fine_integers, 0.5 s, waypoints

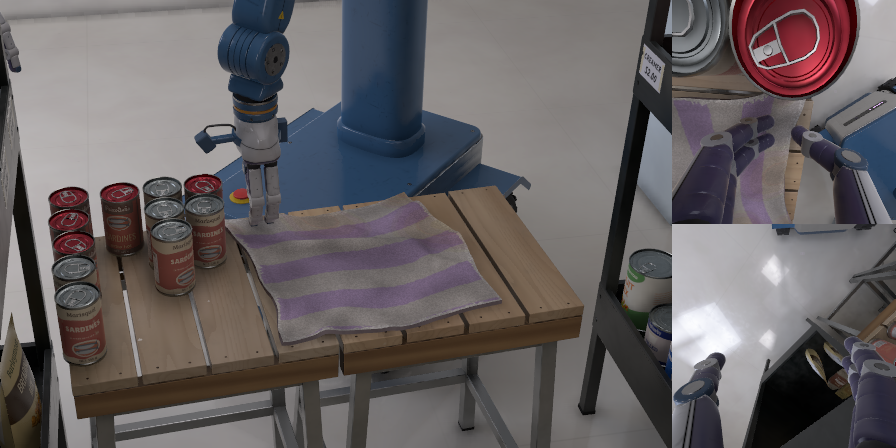R 660 -225 681, -1 0 -100, 0 100 0, 126, tips 0 -75 146, 12 74 147, -12 74 147. L 556 208 523, 0 0 -100, -64 -77 0, 17, tips 0 16 146, 12 -18 148, -12 -18 148. Camera 1599 1037 1358, -70 -47 -54, -56 83 1
65969,-22533,68124,-1,-31363,-3,12610,0,-7487,14559,1152,7361,14675,-1151,7361,14675,55572,20825,52273,-29534,10603,3,1743,0,1642,14606,1151,-1846,14789,-1151,-1776,14804

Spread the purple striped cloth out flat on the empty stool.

65874,-22516,68239,-2,-31391,3,12610,0,-7487,14559,1151,7361,14675,-1152,7361,14675,48813,29582,57289,-30452,8351,686,1421,0,1593,14540,1152,-1601,14716,-1152,-1524,14702
